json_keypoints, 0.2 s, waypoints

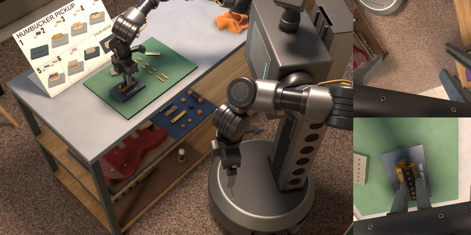R 621 -166 75, 0 0 -100, -62 79 0, 15. L 349 435 294, 0 0 -100, 0 100 0, 110. Camera 546 1049 1301, -6 -63 -78, -99 13 -3
{"right": {"points": [621.2, -166.0, 195.2, 631.9, -179.7, 75.2, 610.6, -152.4, 75.2]}, "left": {"points": [348.8, 435.3, 413.9, 348.7, 500.3, 293.9, 348.8, 370.3, 293.9]}}

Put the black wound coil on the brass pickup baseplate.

{"right": {"points": [621.4, -165.8, 192.1, 630.4, -177.5, 72.1, 612.3, -154.4, 72.1]}, "left": {"points": [348.9, 435.4, 413.8, 348.8, 500.4, 293.8, 349.0, 370.4, 293.9]}}
